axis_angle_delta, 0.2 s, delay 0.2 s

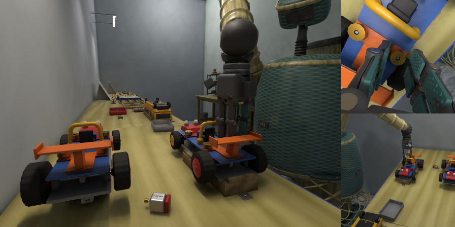R 503 259 113, 0 0 -100, -92 -40 0, 32. Camera 758 681 246, -21 -96 -18, -98 21 0

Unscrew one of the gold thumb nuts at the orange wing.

position: 0.0 0.1 -1.1
